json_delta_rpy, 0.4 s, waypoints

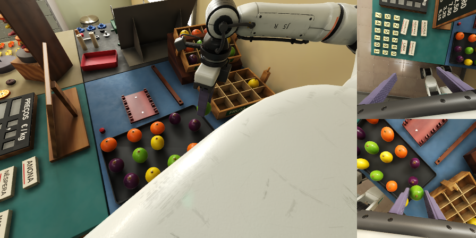R 337 -352 119, 1 1 -100, 39 -92 0, 47. L 364 249 280, 0 0 -100, 0 -100 0, 128. Base. Head -42 52. Camera 126 -50 513, 46 -41 -79, -67 -74 0

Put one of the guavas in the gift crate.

{"right": {"position": {"x": -32.0, "y": -140.5, "z": -7.0}, "rotation": {"roll": -0.3, "pitch": 0.2, "yaw": -0.1}, "grip": 0.36}, "left": {"position": {"x": -0.1, "y": 0.1, "z": -0.1}}, "base": {"forward": 0.1, "left": 0.0, "turn_left": 0.0}, "head": {"pan": 0.1, "tilt": 0.0}}
